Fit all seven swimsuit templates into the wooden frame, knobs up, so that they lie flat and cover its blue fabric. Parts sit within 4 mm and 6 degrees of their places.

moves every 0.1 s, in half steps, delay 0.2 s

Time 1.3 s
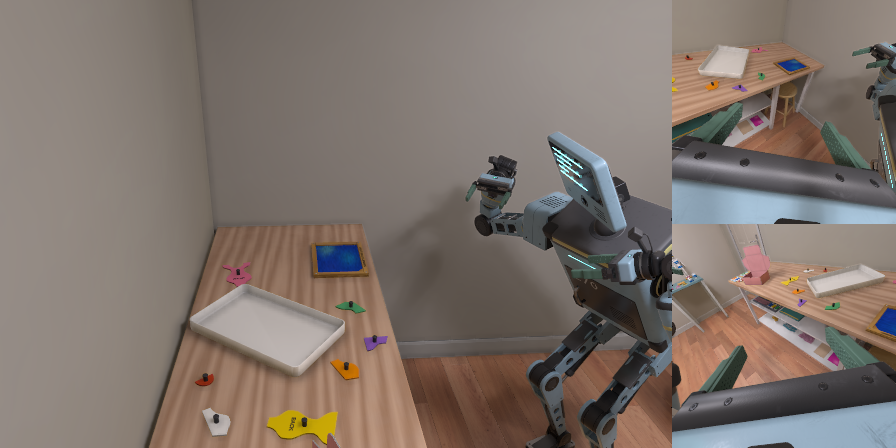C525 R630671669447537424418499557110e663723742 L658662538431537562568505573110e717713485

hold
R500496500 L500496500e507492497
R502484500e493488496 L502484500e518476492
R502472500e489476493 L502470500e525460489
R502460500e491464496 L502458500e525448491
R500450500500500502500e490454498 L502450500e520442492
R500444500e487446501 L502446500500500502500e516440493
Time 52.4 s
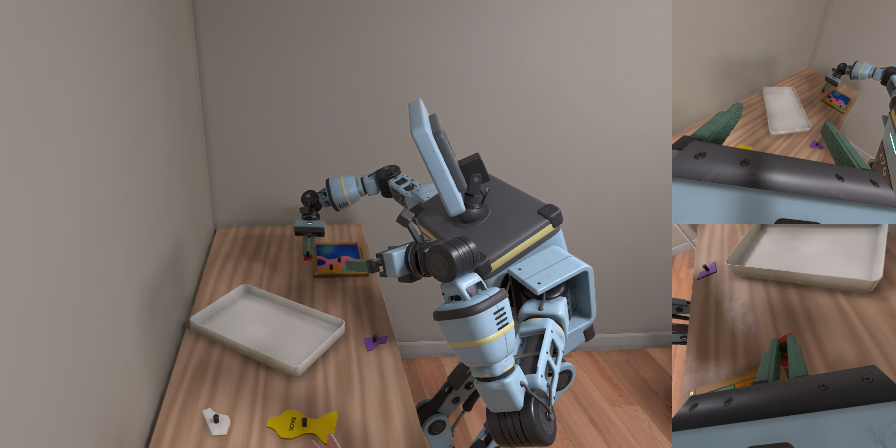C525 R479722669495567426400499507011e552661693 L518628486440537571577505563110e582673421

R532542567502486498500
R520564539500490500500
R509558516500494500500
R502540502
R500524498
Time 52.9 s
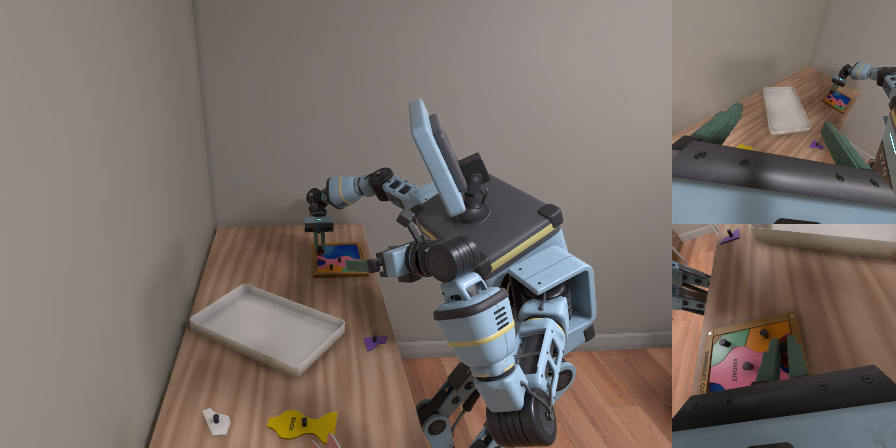C525 R489730689505567426400500493011e545664691 L518628486440537571577505563110e582673421

R500512500
hold
hold
hold
R500500500
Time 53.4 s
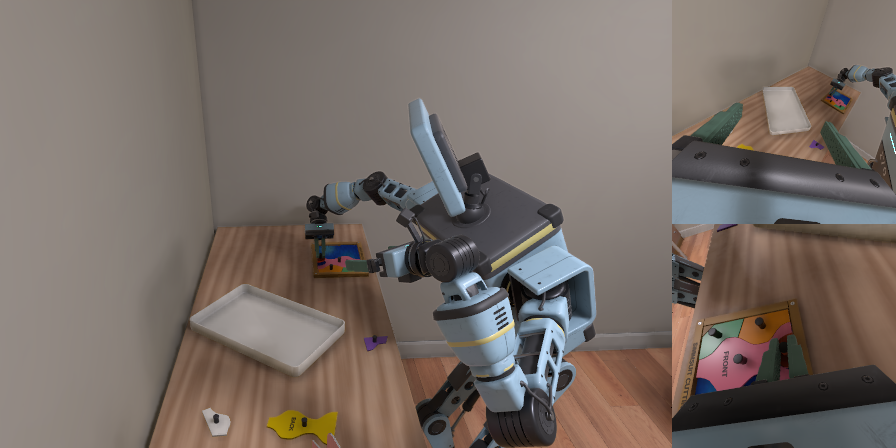C525 R489736690506567426400500492011e541666689 L518628486440537571577505563110e582673421

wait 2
R500502500504500499500
R500502500510502500500
R500500502514502503500
R501500504518504502500
R501502504522504501500
R501502504526504502500
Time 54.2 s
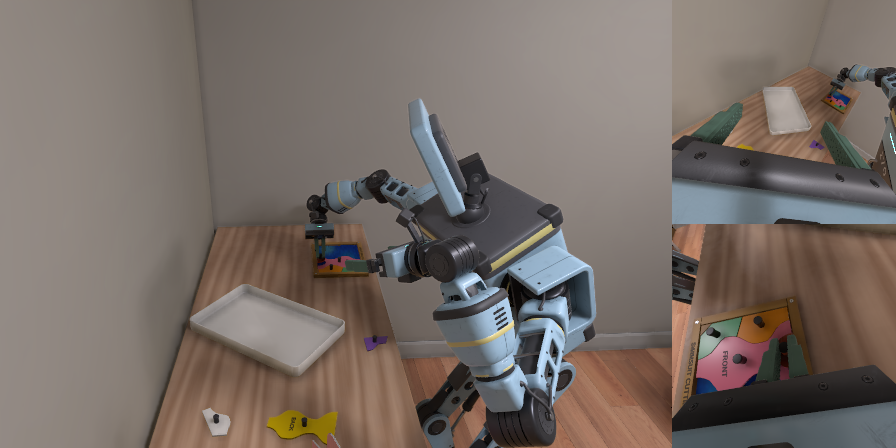C525 R489736690505572431400500493011e545664691 L518628486440537571577505563110e582673421

R501502504526504502500
R501502506524506501500
R501502504522504501500
R503502505518502500500
R502500502512502501500
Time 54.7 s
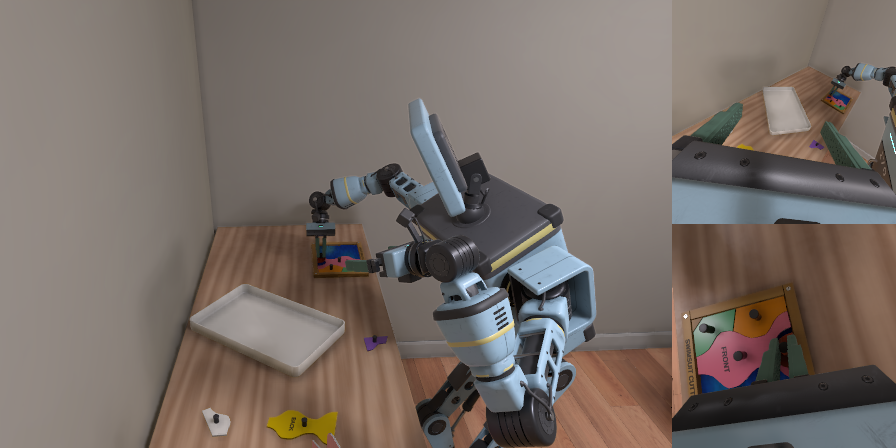C525 R489737692501586449400500498011e554660694 L518628486440537571577505563110e582673421

R500500502508502500500e512502503
R500504500
R500508500
R500510500
R500512500
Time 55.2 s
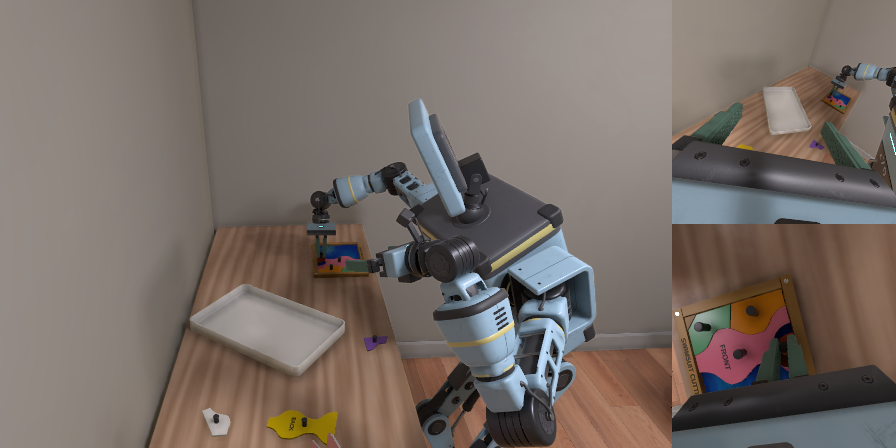C525 R490738692500591459400500500011e557659695 L518628486440537571577505563110e582673421

R500510500
R500506500500500500518
hold
R500504500
hold
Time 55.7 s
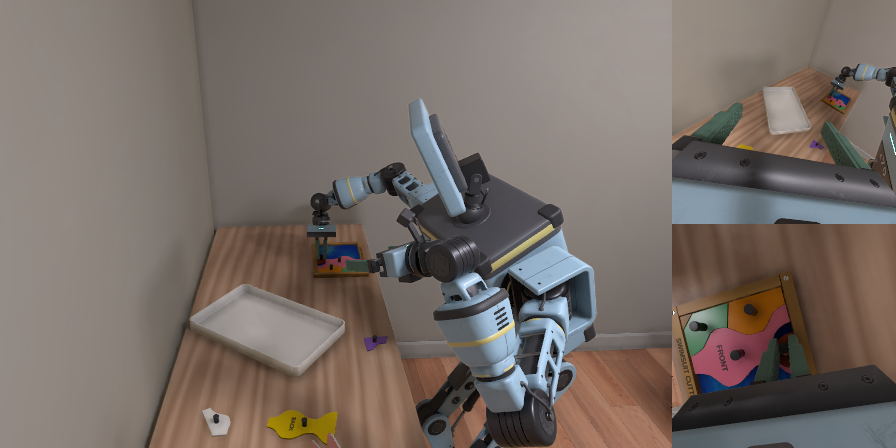C525 R490740692500591458400500500021e556659695 L518628486440537571577505563110e582673421

hold
hold
hold
R500498502504500499500
R499498504509500496500
R499500504514502493500
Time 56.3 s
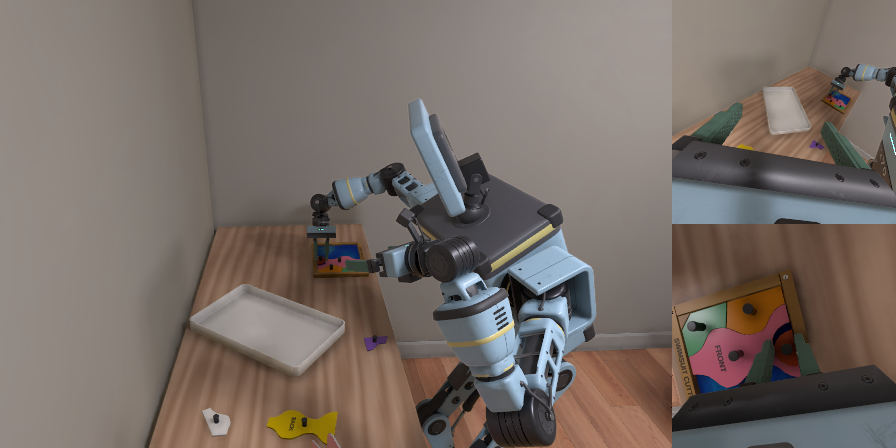C525 R490740692500591459400500499029e556660695 L518628486440537571577505563110e582673421

R498500502516502491500
R498498502514500493500
R500498502509500496500
R500500502
hold
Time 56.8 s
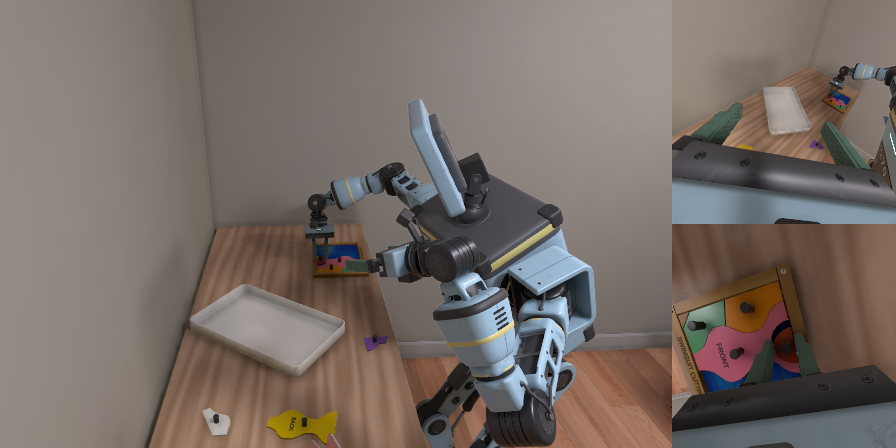C525 R489740693505595470400506501029e555659694 L518628486440537571577505563110e582673421

hold
R500500500500500498470
hold
hold
hold
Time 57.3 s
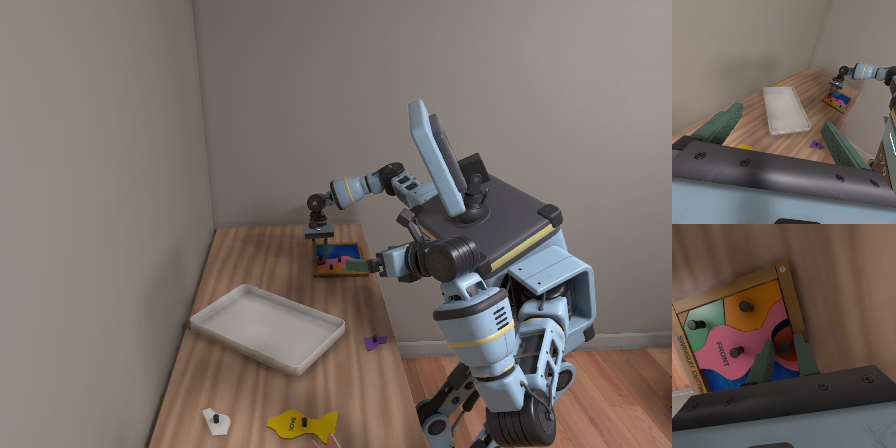C525 R489740693506596471400507501021e555659694 L518628486440537571577505563110e582673421

hold
R500490500
R500482500
R500484500
R500490500
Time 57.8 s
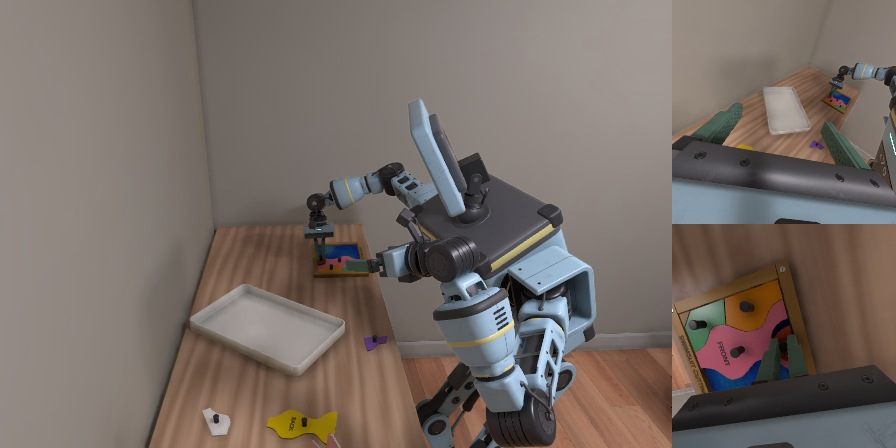C525 R489739693507596471400507501011e555659694 L518628486440537571577505563110e582673421

hold
hold
hold
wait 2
R501502496495498503500
R501504494492498506500
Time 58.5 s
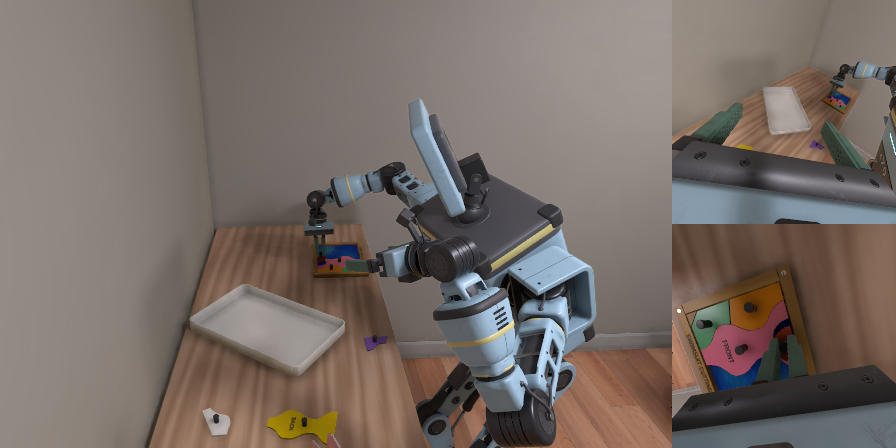C525 R489736693506596471400507501011e556659694 L518628486440537571577505563110e582673421

R501506494490500508500
R502506492488500508500
R501504494488498506500
R501504496493500505500
R499506496497500503500
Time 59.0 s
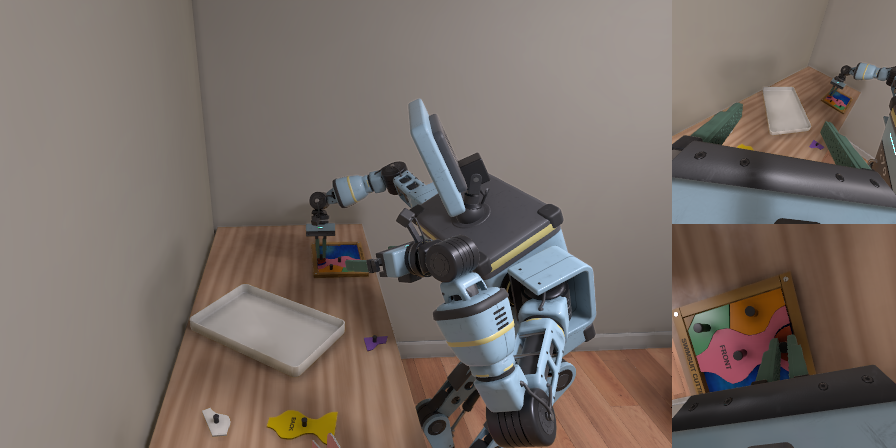C525 R489738692501593464400501500011e557658695 L518628486440537571577505563110e582673421

R500508498
R500510500
R500512500
R500510500
R500504500500500500518
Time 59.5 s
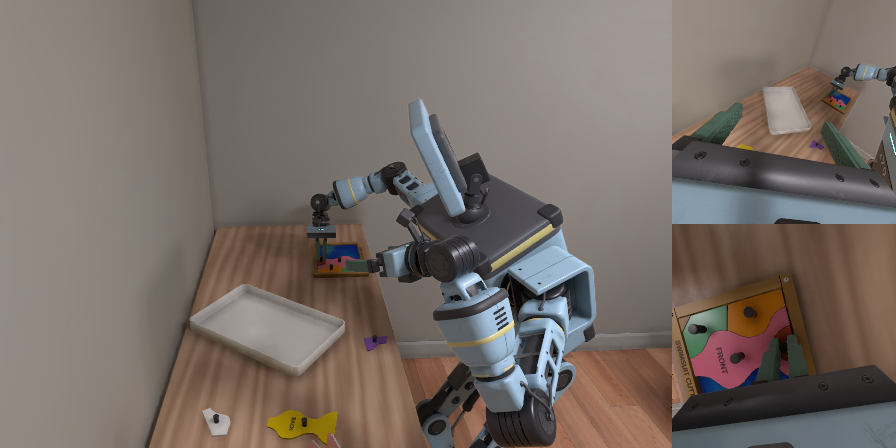C525 R489740691500592461400499499011e557659695 L518628486440537571577505563110e582673421

hold
hold
hold
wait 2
R500480502500500500510
R500458498
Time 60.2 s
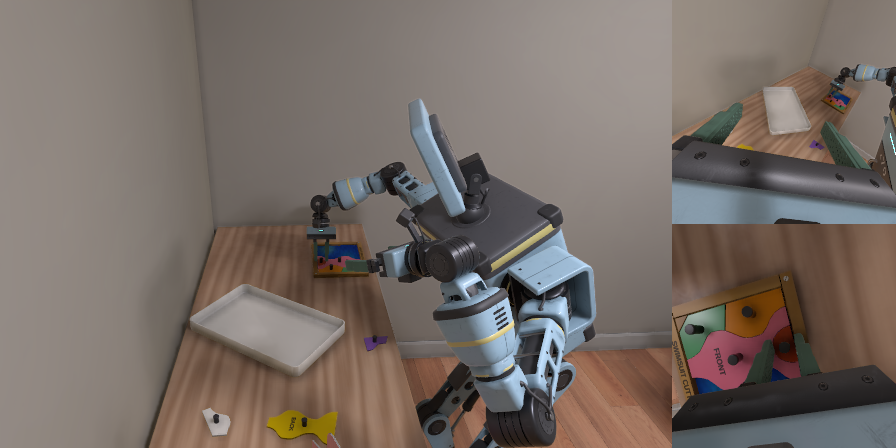C525 R489741691500592461400499499029e557659695 L518628486440537571577505563110e582673421

R500436484498504500500
R498426465496508499500e534494506
R498442436496508501500
R498472409494508501500
R497490397494510499500
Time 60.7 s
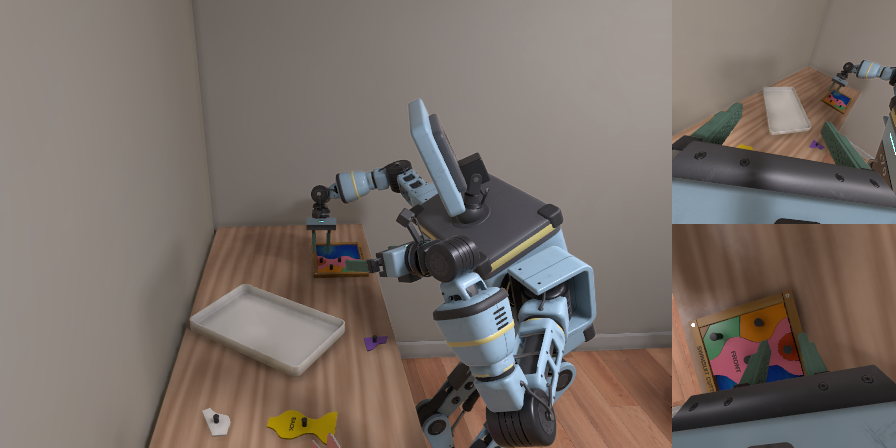C525 R489728687499592460400500502039e562657696 L518628486440537571577505563110e582673421

R495496394494510499500
R495498394496508501500
R495498394496508501500
R497500395494510501500e484512498
R497500397494510501500e478514497
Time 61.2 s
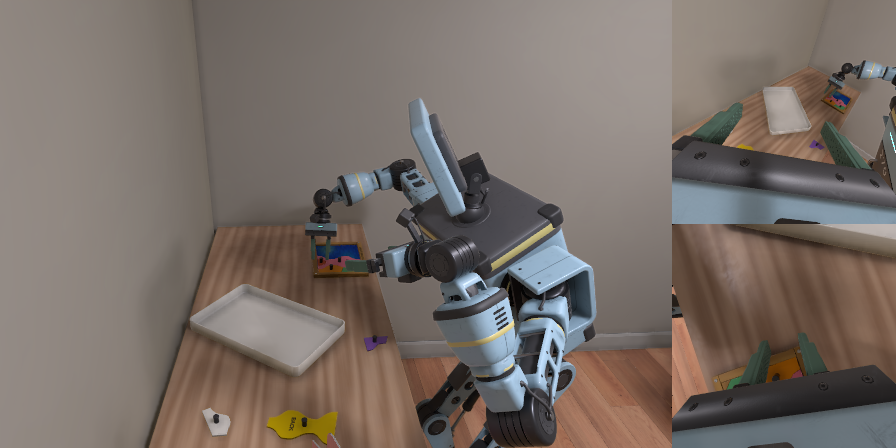C525 R488724660494590457401499511039e563656696 L518628486440537571577505563110e582673421

R495498394496508501500
R497500397496508501500
R495500396494510501500
R495498396494510501500
R497498397496510501500
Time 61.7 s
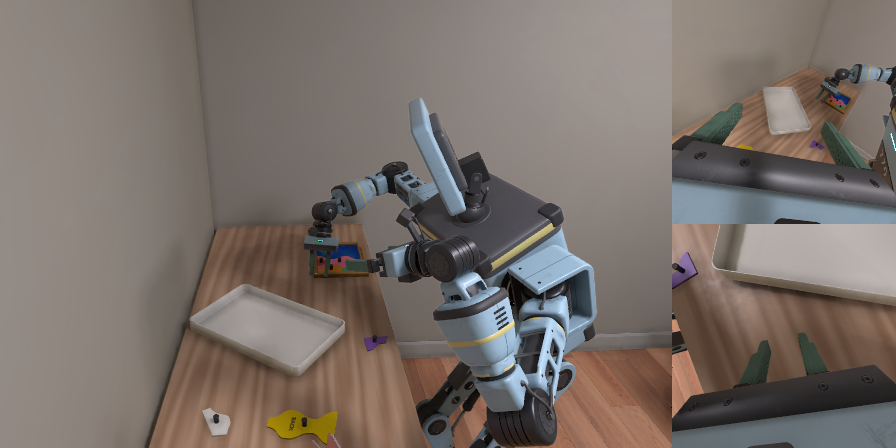C525 R487724631490588453402499519039e556658694 L518628486440537571577505563110e583673421

R495498396496510501500
R495500396496510501500
R495500396496510501500
R497498397496508501500
R495498396496508501500
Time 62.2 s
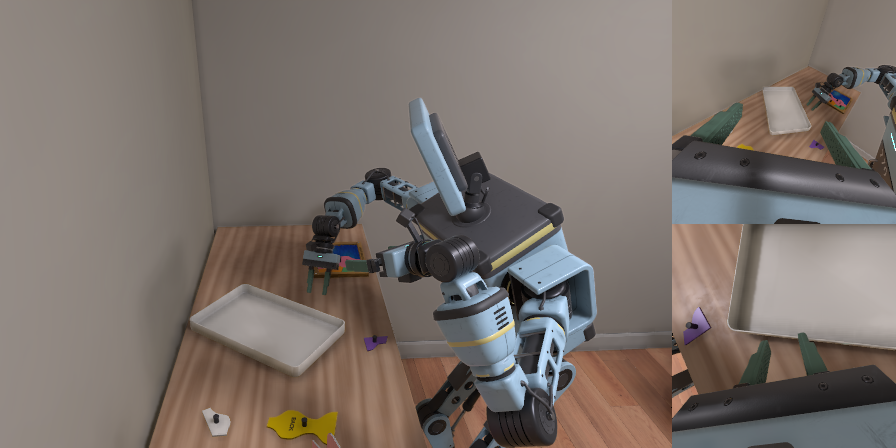C525 R485724602484586451404499528039e539663688 L518628486440537571577505563110e583673421

R495498396496510501500
R495498396496510501500e425520434
R494500398495510503500e429518426
R494498398495510503500e434522421
R495498396496510501500e439524416
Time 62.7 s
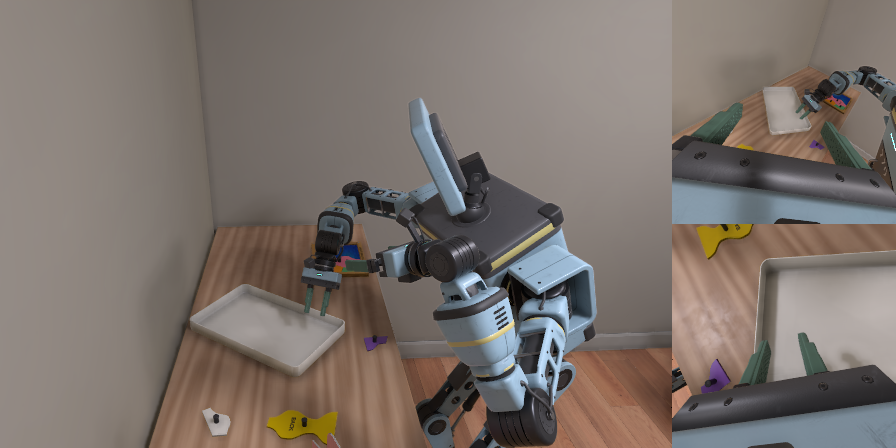C525 R484724572479583449407499536039e518670673 L518628486440537571577505563110e582673421

R495498396496510501500e445524409
R495500396495510503500e452524405
R495500396495510503500e459522402
R494498398495508503500e467518402
R495498396495508503500e474518400
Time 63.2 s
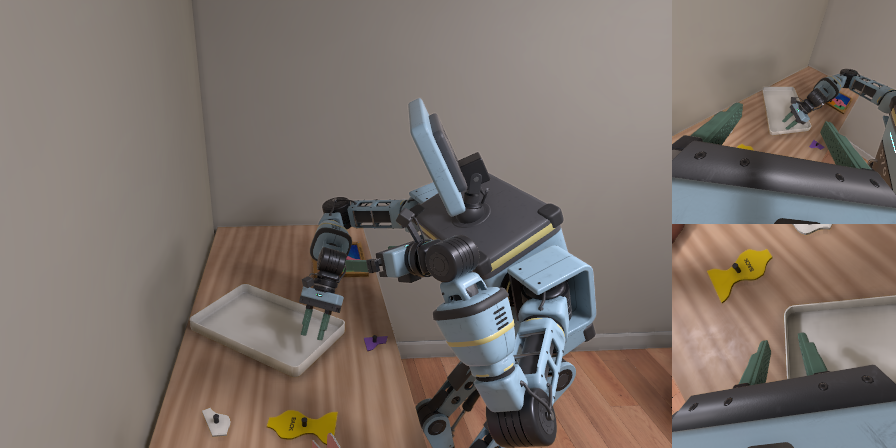C525 R482724543473581448411499545039e502676648 L518628486440537571577505563110e582673421

R495498396495510503500e480516397
R495500396495510503500e487514396
R494506398497510503500e495514396
R494516400497508503500e505516399
R495526406495508503500
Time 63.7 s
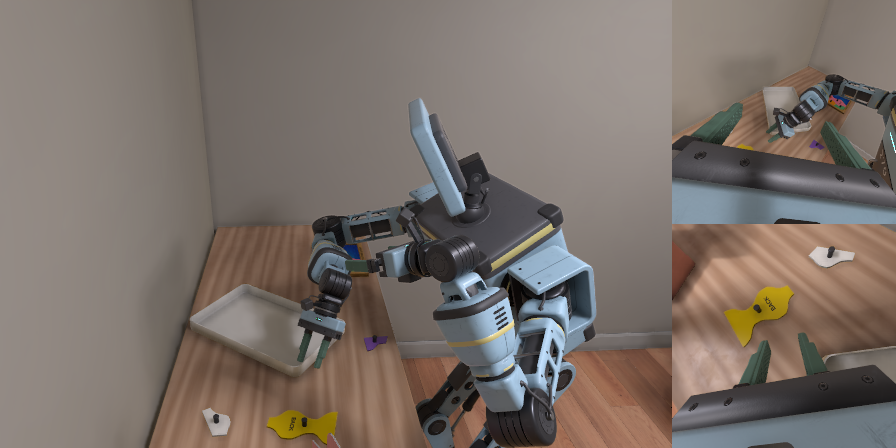C525 R481724514466578447415499552039e496681619 L518628486440537571577505563110e582673421

R496538419496508501500
R496536444498506502500
R498526465498504502500
R499514485
hold
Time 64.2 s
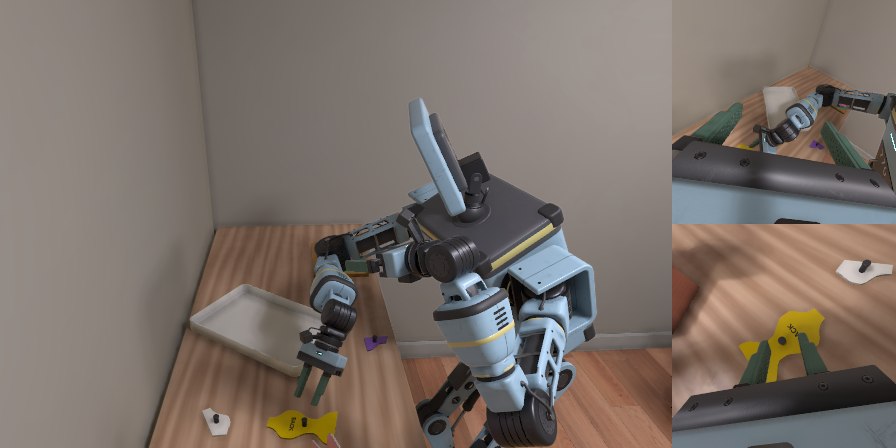C525 R480731491461576448419499559039e500686596 L518628486440537571577505563110e583673421

R498500502
hold
hold
hold
R497512495
R494526490
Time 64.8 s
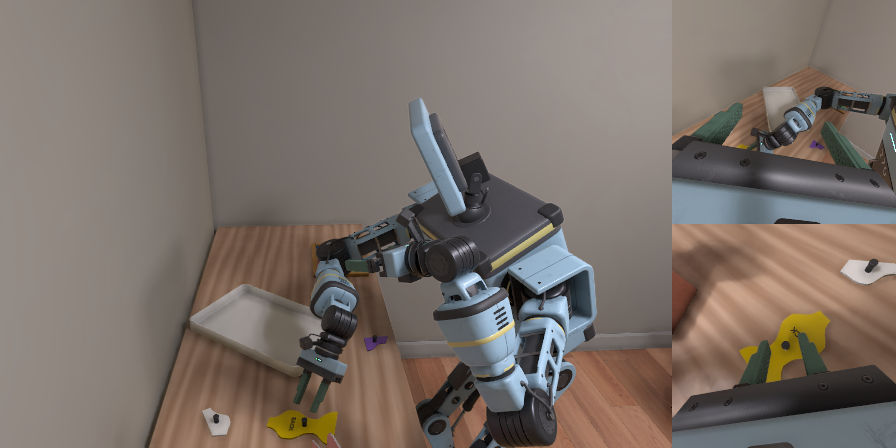C525 R479733489460575447419499559039e501687594 L518628486440537571577505563110e583673421

R492538490500498502500
R494542492
R497534495
R498522498
R500510500
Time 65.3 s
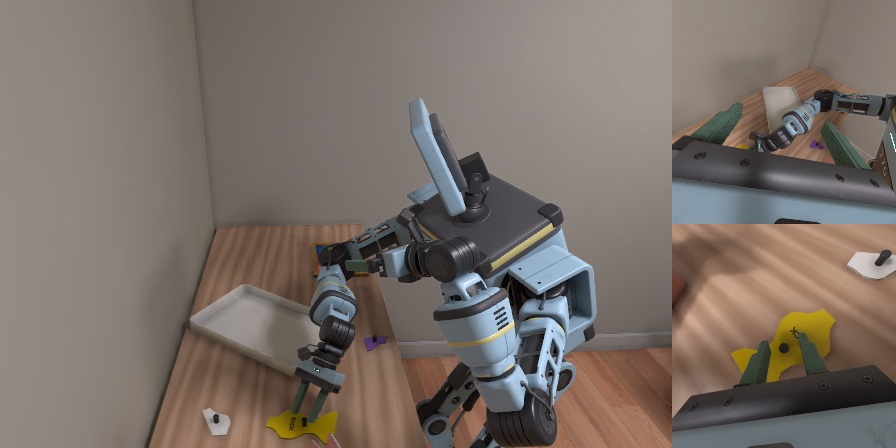C525 R478740487460575447419498558039e503691592 L518628486440537571577505563110e583673421

hold
R500500500
R500500500500500500461
hold
hold
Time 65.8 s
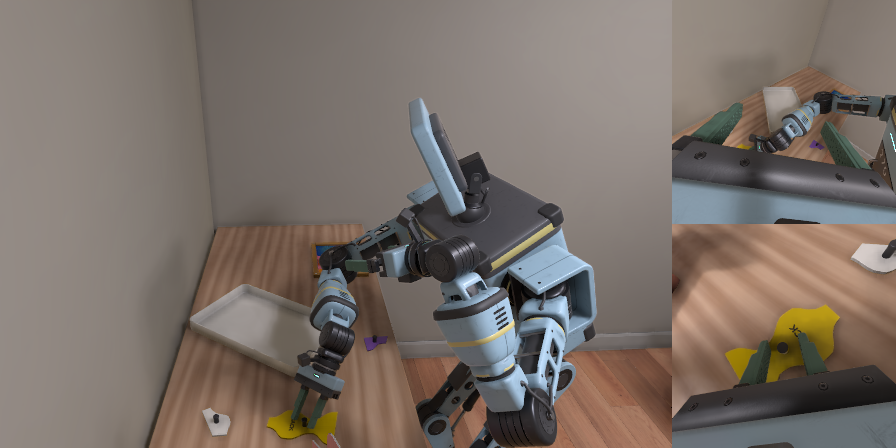C525 R478743487460575447419498558039e503693592 L518628486440537571577505563110e583673421

hold
hold
hold
R500498500
R500488500
R500476500e490480500
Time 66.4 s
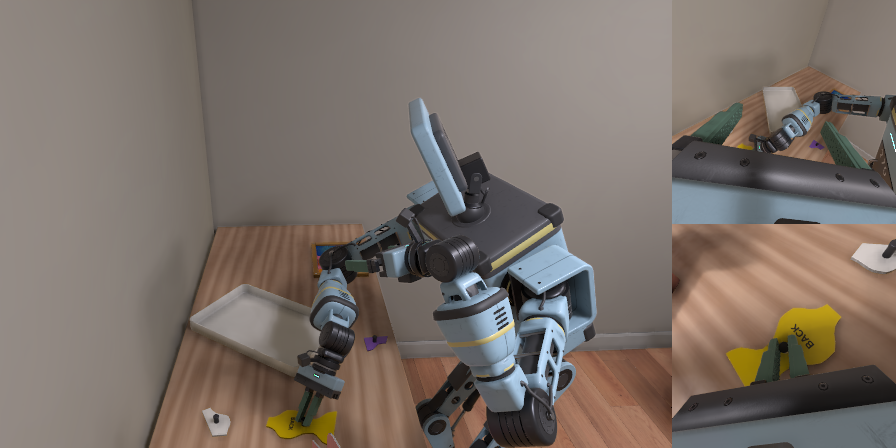C525 R478743487460575447419498558013e503693592 L518628486440537571577505563110e583673421

R500464500e487474501
R500460502
R500464500502498500500
R500476500
R500486498500500500500
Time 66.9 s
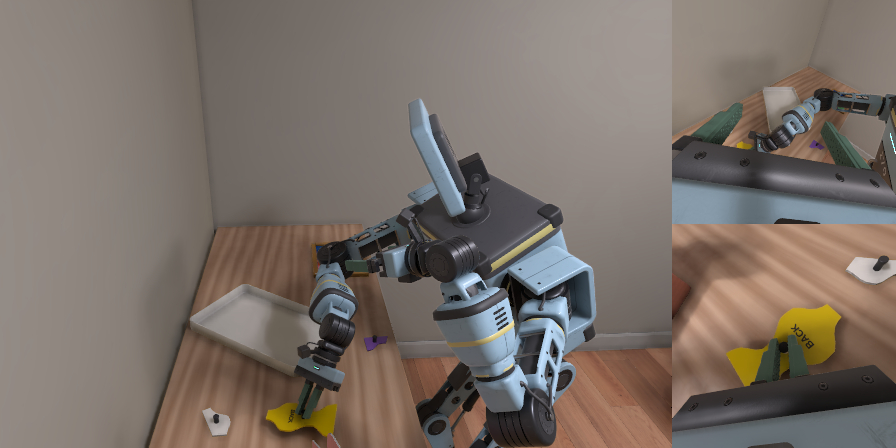C525 R478736487460575447419498558013e501688592 L518628486440537571577505563110e582673421

hold
hold
hold
R503488515
R505474534
R506462557500498500500
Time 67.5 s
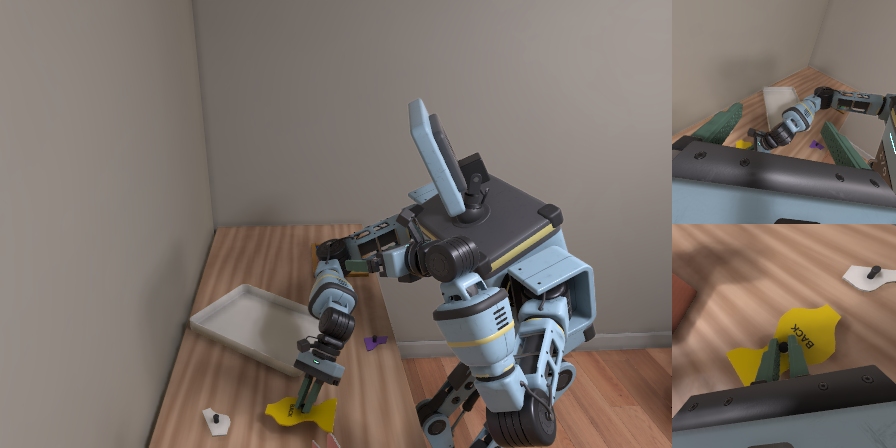C525 R478733487460575447419498558013e501686592 L518628486440537571577505563110e582673421

R510460574
R511470589500498500500
R512484599500496498500e494488599
R513496604e501490605
R513500604500498500500e509492605
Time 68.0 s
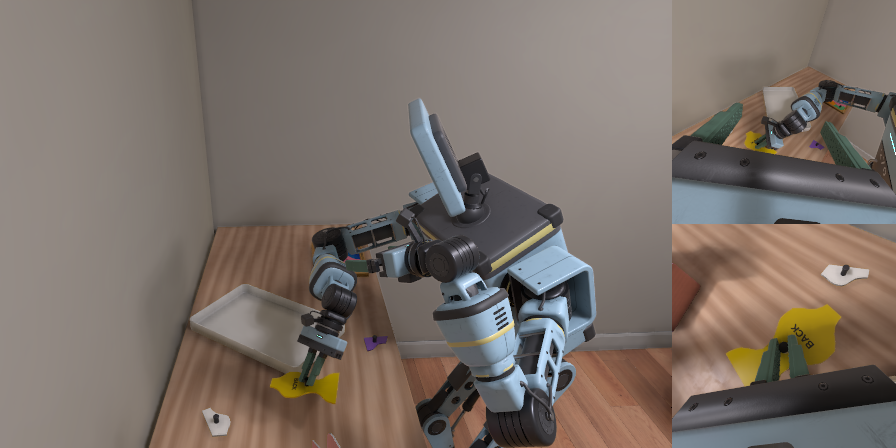C525 R480724503461575447418498557013e497683609 L518628486440537571577505563110e582673421

R515504604500498500500e517494606
R515502604e525490606
R513502604500498498500
R513500604500496498500
R513502604
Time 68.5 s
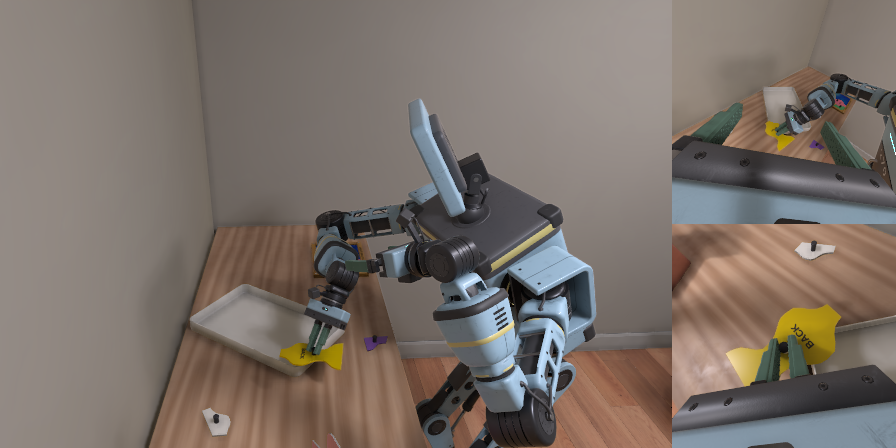C525 R484723532462575446417498555013e500681638 L518628486440537571577505563110e582673421

R514502602500498500500
R514500602500498500500e566466599
R513500604500496500500
R514500602
R514502602
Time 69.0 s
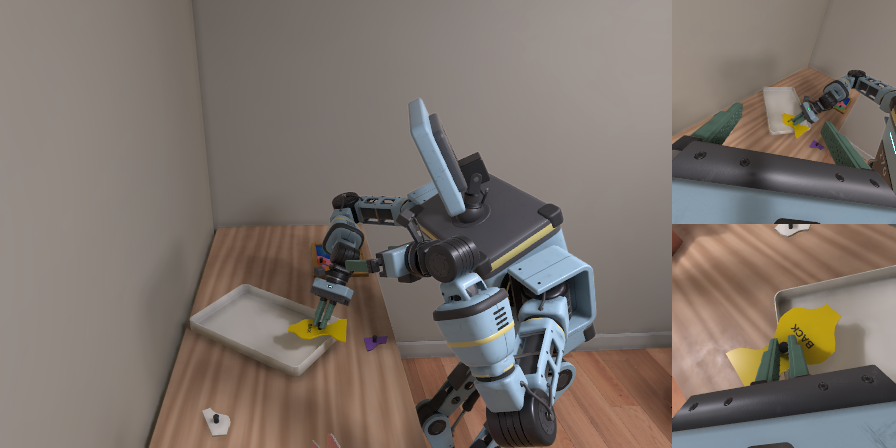C525 R488723561464575445415499553013e514675667 L518628486440537571577505563110e582673421

R513502604500498498500
R512500601
R512500601500498500500
R514502602500496500500
R514502602e600460531
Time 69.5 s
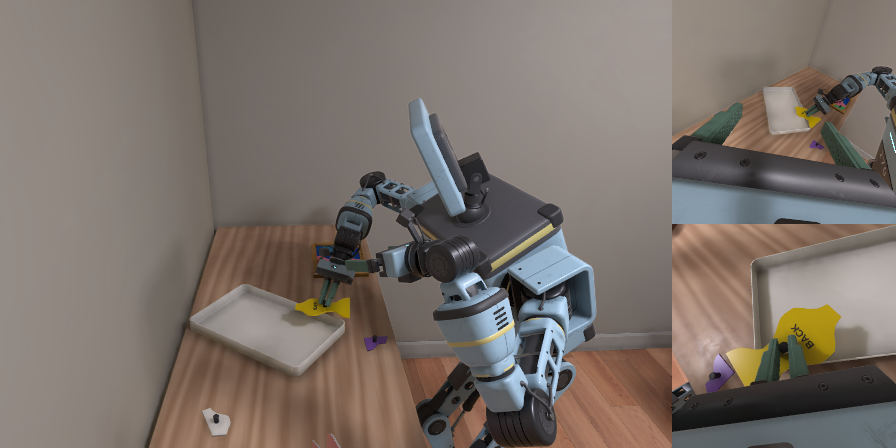C525 R491723590466575444414499551013e540664688 L518628486440537571577505563110e582673421

R511500603500498500500
R512500601500496500500
R514502602e582478508
R512500601e575494503
R512500601500496500500e569500501
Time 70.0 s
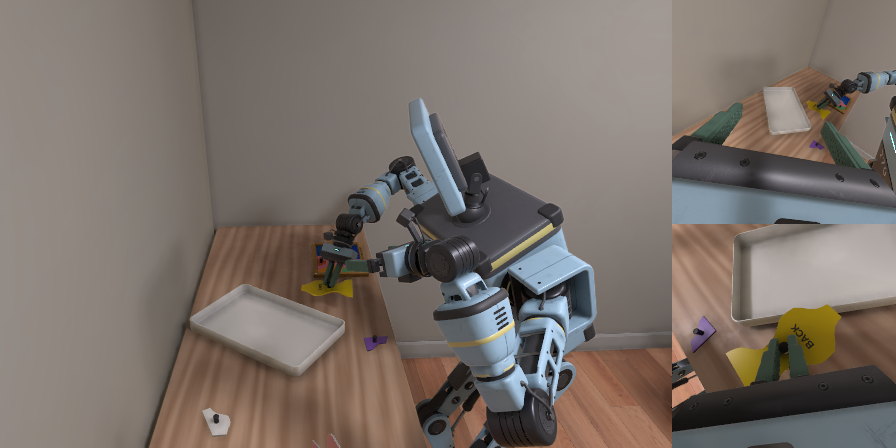C525 R495723618467575443413499549013e566653696 L518628486440537571577505563110e582673421

R513500604e562508498
R511498603502496500500
R512500601
R511500603500496500500
R513500604e527516498
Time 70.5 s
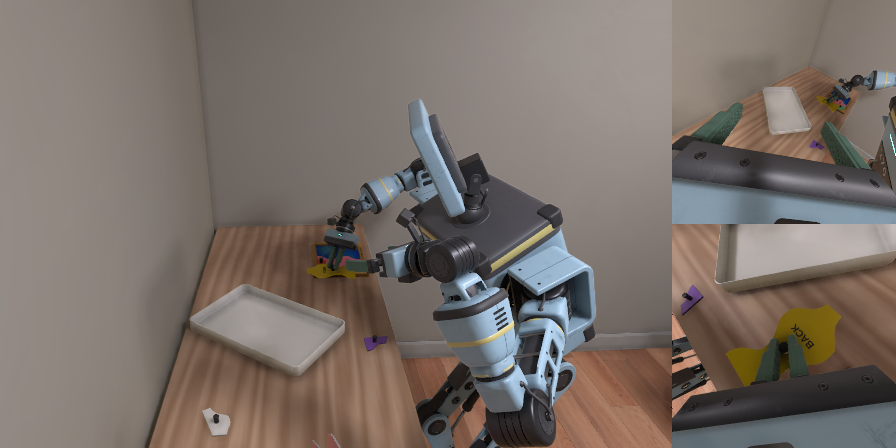C525 R499723647469576443412499547013e584653697 L518628486440537571577505563110e582674421

R511500603500498500500e515518499
R511500603502498500500e508516500
R511500603502498500500e496510501
R513500605500498500500e489508502
R513502604500498500500e476512505
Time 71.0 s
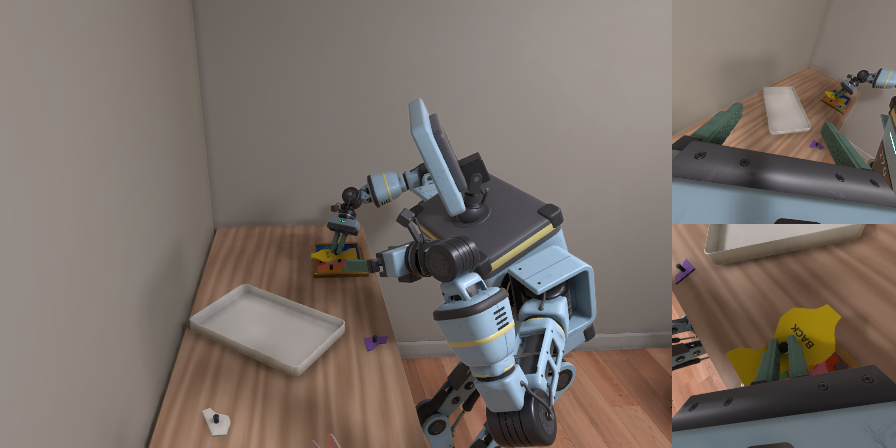C525 R503723676470575442411500545013e590657696 L518628486440537571577505563110e582673421

R512506601502498500500e470516505
R511514597502498500500
R508538572
R503560542502498500500
R500556518
